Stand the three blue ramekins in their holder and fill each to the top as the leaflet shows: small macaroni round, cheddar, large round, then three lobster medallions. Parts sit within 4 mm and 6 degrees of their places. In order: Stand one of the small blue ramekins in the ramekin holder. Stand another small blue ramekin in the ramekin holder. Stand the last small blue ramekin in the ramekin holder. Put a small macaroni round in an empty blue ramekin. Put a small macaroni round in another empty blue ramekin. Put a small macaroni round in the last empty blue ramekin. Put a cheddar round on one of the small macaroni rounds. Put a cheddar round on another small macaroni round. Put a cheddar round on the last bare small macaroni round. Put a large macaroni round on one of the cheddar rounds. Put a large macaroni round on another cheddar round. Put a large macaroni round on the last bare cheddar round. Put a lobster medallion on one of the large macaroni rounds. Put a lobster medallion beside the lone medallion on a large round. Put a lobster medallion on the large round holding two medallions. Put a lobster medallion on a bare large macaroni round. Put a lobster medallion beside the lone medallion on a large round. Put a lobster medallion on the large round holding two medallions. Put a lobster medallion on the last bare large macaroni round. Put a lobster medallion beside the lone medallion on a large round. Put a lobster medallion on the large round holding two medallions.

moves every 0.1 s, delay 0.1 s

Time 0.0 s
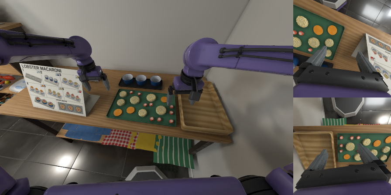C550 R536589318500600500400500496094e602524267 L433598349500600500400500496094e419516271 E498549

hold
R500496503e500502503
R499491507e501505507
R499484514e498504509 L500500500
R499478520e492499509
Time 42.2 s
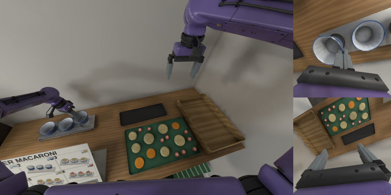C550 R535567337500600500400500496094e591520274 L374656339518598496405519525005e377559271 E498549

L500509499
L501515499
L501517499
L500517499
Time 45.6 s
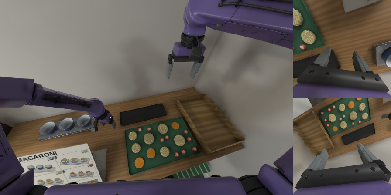C550 R535568337500600500400500496094e591520274 L440656321505600499403505525070e407533284 E498549

L562506483501500502500e562494515
L560509484501500502500
L552516485501501502500
L542521488
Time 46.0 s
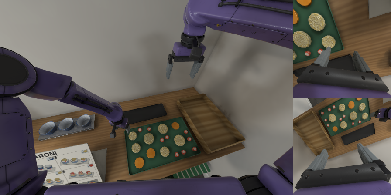C550 R535568337500600500400500496094e591520274 L466659314501600500403501526070e435531291 E498549

L526523493500500500500
L513521497
L503513500
L500506500
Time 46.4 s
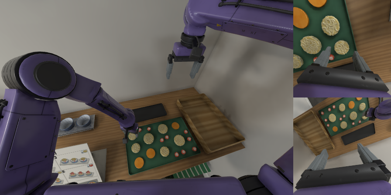C550 R535568337500600500400500496094e590520274 L474666311500600500403500526070e445535293 E498549

hold
hold
hold
L500504500
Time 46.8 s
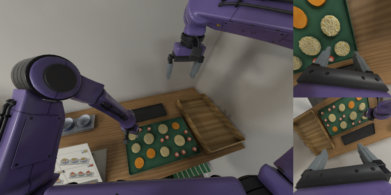C550 R535568337500600500400500496094e591520275 L475668311500600500403500526070e446536294 E498549

L500509500
L501512500
L501512500
L501510500
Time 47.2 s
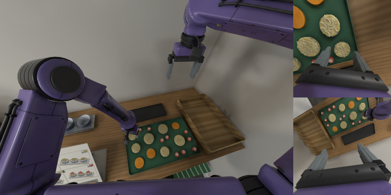C550 R535568337500600500400500496094e591520274 L475671311500600500403500526070e448538295 E498549

L500507500
L500505500
hold
hold
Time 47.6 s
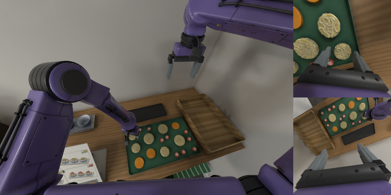C550 R535568337500600500400500496094e591520274 L475674311500600500403500526070e450540296 E498549

hold
L499500500500500500481
hold
hold
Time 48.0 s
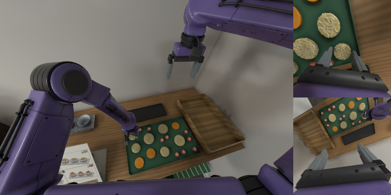C550 R535568337500600500400500496094e591520274 L475674311500600500403500526057e450540296 E498549

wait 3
L500490500
L499479500e486485494
L494465501e473476489
L486458504e462473485
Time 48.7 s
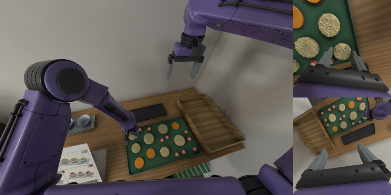C550 R535568337500600500400500496094e591520274 L475671311500600500403500526057e448538294 E498549

L469460508e451476483
L453469513e443484484
L441482516e442493486
L436491517e444501487
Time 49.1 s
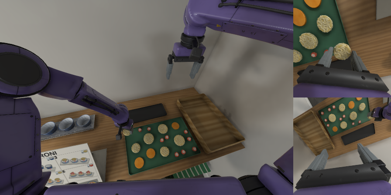C550 R535568337500600500400500496094e591521275 L462656315501600500403501526057e425528288 E498549

L435497517e448506486
L435499516e451508485
L435499514e454510483
L434499512e456510480
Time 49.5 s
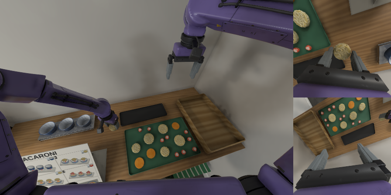C550 R535568337500600500400500496094e591520274 L439654321501600500403501526057e406531282 E498549

L434499509e458511477
L433499505e461512474
L432498501e464512472
L432498498e467512471
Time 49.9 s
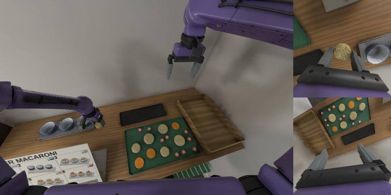C550 R535568337500600500400500496094e591521274 L417654324501600500403501526057e394534275 E498549

L433498497e470514471
L433499497e473516473
L433500498e476518475
L433500498e479518479
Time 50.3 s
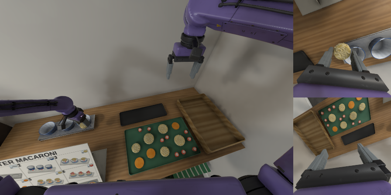C550 R535568337500600500400500496094e591520275 L390653323501600500403501526057e379541261 E498549

L432501498e482520482
L432501498e484521485
L432501498e486523489
L433501499e488524494
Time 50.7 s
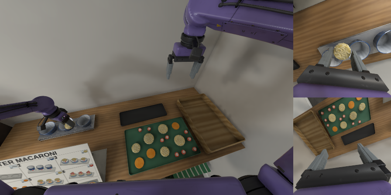C550 R535568337500600500400500496094e591520274 L368653322501600500403501526057e374547256 E498549

L433502499e490526498
L434503499e493526505
L439504499e497524510
L448505500e500522514
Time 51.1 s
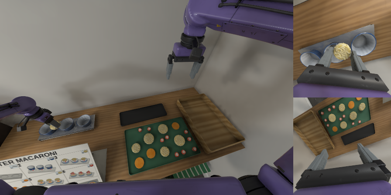C550 R535568337500600500400500496094e591521275 L344654322501600500403501526057e370557255 E498549

L461507500
L474508501
L486506501
hold
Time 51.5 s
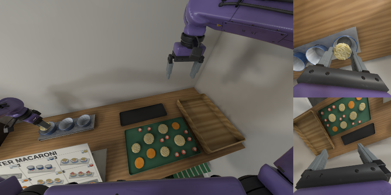C550 R535568337500600500400500496094e591520274 L327657321501600500403501526057e371565260 E498549

hold
hold
hold
hold
L500504500
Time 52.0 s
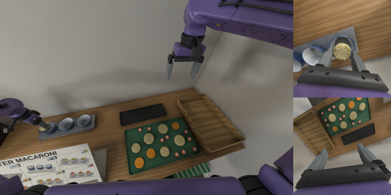C550 R535568337500600500400500496094e591520274 L326657322500600500403500526057e371565261 E498549

L500509500
L500514499
L500515500
L501514500
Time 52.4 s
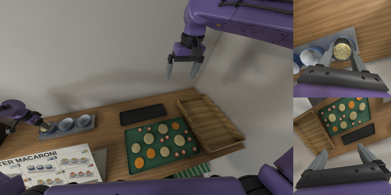C550 R535568337500600500400500496094e591520274 L326661321500600500403500526057e371567262 E498549

L501512500
L500509500
L500506500
L500504500
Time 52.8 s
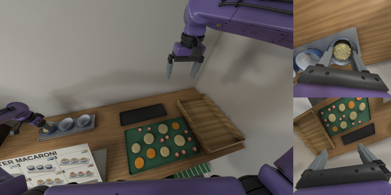C550 R535568337500600500400500496094e591520274 L326666322500600500403500526057e372569264 E498549

L500502500500500500510
L500501500500500500505
hold
hold
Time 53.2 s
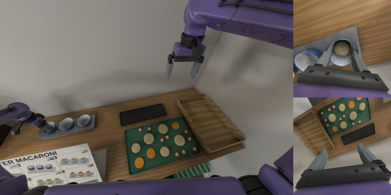C550 R535568337500600500400500496094e591520274 L326666322500600500403500526061e372570264 E498549

L500500500500500500495
hold
hold
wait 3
L501490500
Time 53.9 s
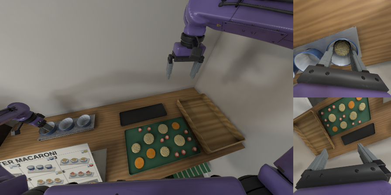C550 R535568337500600500400500496094e591520274 L326667322500600500403500526056e372570265 E498549

L504481500
L515471500500499500500
L529467500500498500500
L544467502500496500500e497469475
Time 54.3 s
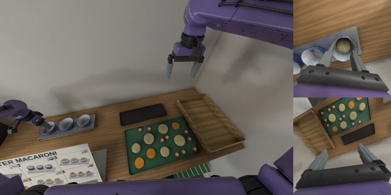C550 R535568337500600500400500496094e591520274 L330659322500600500403500525056e371566261 E498549

L554470503499495500505e501469480
L559473503499494500500
L561476502499494500510
L562479501499494500500
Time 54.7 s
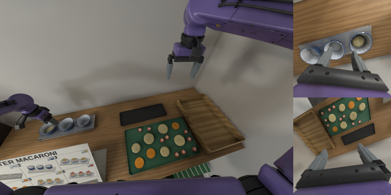C550 R535568337500600500400500496094e591520275 L349649323499600501402499519066e371554254 E498549

L559483500499495499500e513471500
L541489500500496499500e502492494
Le489515486
L505500500e482530482
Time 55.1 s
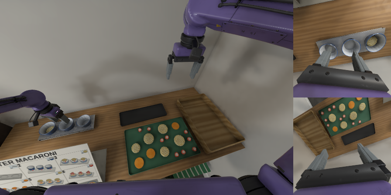C550 R535568337500600500400500496094e590520274 L367643323499600500401499513066e374543252 E498549

Le482536482
Le484538483
L501500500499500500505e486541484
L515497500500499500500e491530489
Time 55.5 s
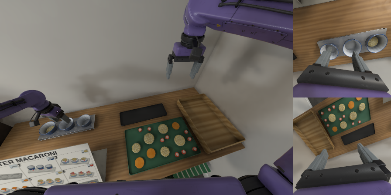C550 R535568337500600500400500496094e591521274 L368643323500600500401500513066e369555246 E498549

L536494500500497500500e498509499
L555490501500495500500e504488508
L563490500500494500500e508477515
L566492500500494500500e511473520
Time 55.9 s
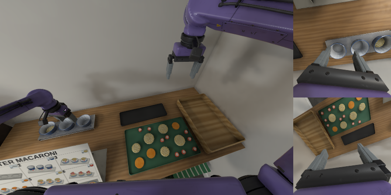C550 R535568337500600500400500496094e591520275 L385640324500600500400500507071e368558246 E498549

L566494499500495500500e514472524
L566496498500495499500e517472527
L565498497500495499500e520473530
L565500495500494499500e523475532
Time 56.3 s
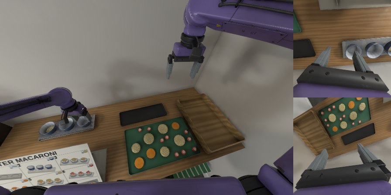C550 R535568337500600500400500496094e591520274 L408638323499600500400499500071e374548255 E498549

L565502493500494499500e529472533
L565504489500494499500e533474533
L564506486500494499500e535477533
L563509482500495499500e535482532
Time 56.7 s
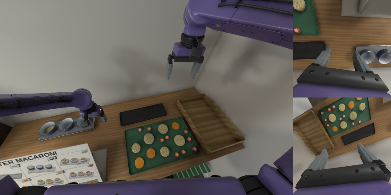C550 R535568337500600500400500496094e591520274 L429639320499600500400499493071e382540265 E498549

L561512478500495499500e538485531
L558515474500494499500e541488530
L556518471500494499500e544490529
L554520468500494498500e548492529
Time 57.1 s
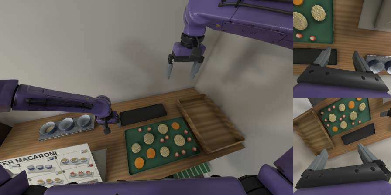C550 R535568337500600500400500496094e591520274 L451644312498600500401498486071e397534277 E498549

L553523466500495498500e554495528
L550526466500495499500e559499527
L548529467500495499500
L541532471500495499500
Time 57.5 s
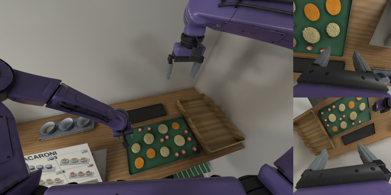C550 R535568337500600500400500496094e591520275 L470652300499600500402499479071e417531287 E498549

L533534476500495499500
L522532483e544517514
L512527491
L505518497
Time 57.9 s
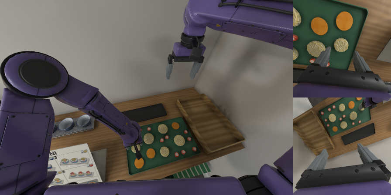C550 R535568337500600500400500496094e590520275 L481666292499600500403499474071e441537295 E498549

L501509500
hold
hold
L500501499
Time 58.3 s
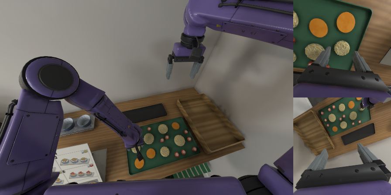C550 R535568337500600500400500496094e591520274 L482668292500600500403500474071e443539296 E498549

L500505500
L501509500
L501512500
L501512500
